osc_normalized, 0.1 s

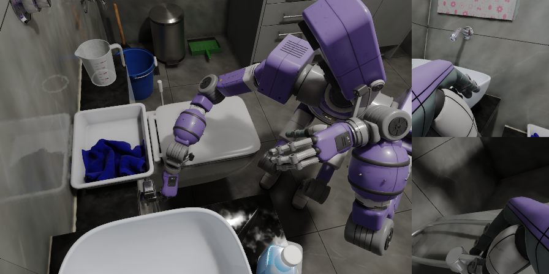R 554 -409 373, 23 -45 -87, 69 70 -18, 4, tips 16 35 124, 21 54 126, 4 53 124, -12 47 122. L 468 -61 948, 25 -78 -57, -92 0 -40, 96, tips 15 12 123, 21 -106 124, 4 -106 125, -13 -107 122. Camera 871 -15 1466, -49 -31 -81, -58 82 4

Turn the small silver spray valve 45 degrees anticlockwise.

[0.009, 0.011, -0.007, -0.062, 0.054, 0.001, 1.00, 0.000, 0.000, 0.000, 0.000, 0.000, 0.000, 0.000, 0.000, 0.000, 0.000, 0.000, 0.000, 0.000, 0.000, 0.000, 0.000, 0.000, 0.000, -1.00, 0.000, 0.000, 0.000, 0.000, 0.000, 0.000, 0.000, 0.000, 0.000, 0.000, 0.000, 0.000]
